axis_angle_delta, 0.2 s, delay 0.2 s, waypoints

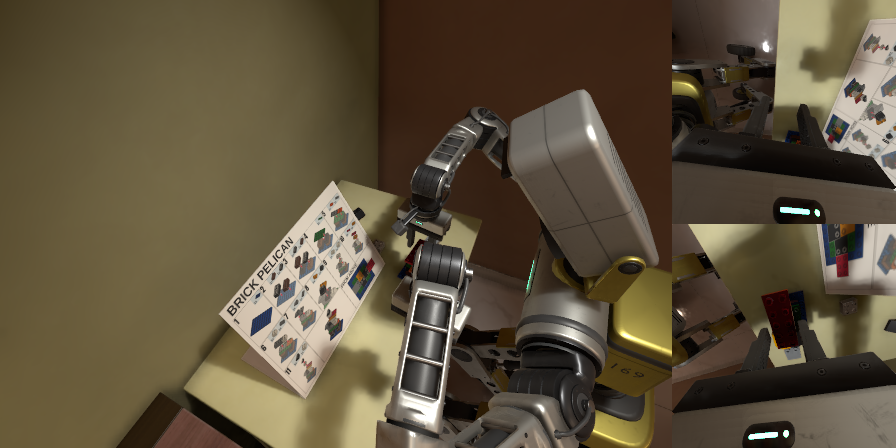R 345 -61 154, -1 0 -100, 99 -11 -1, 40. L 251 199 241, 0 0 -100, 99 -11 0, 39. Base. Camera 205 496 851, 38 -56 -73, -87 -49 -8

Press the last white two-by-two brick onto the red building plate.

right position: 4.6 -2.0 4.0; rotation: -0.35 -0.94 0.03 0.5; gripper: 7.4
left position: 0.1 0.1 -0.1; rotation: 0.44 0.27 -0.86 0.4; gripper: 4.0
base: 0.0 0.0 0.0
